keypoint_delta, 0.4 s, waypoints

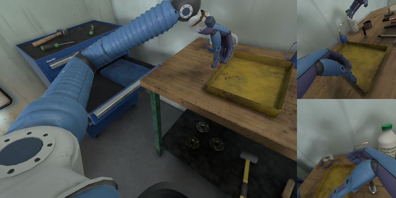R 541 164 384, -64 45 62, 72 9 69, 116, tips 15 -27 139, 23 111 142, 6 111 142, -11 111 137. L 239 281 473, 18 96 -23, -92 8 -39, 27, tips 14 -20 144, 23 -62 142, 6 -62 142, -11 -63 137. Head 41 37. Camera 1287, -7 69 72, 100 10 0

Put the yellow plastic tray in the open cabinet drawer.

R501500500499500499499499499 L538533360531510588519483613t500500500i500500500
